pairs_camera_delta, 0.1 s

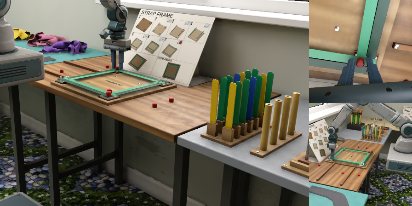R -160 -159 1712, -3 95 31, -87 -18 46, 24. Base. Camera 422, 3 -95 -31

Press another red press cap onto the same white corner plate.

position x=+0 y=+0 z=+0 grip=+6 | base forward=+0 left=+0 turn_left=+0.0
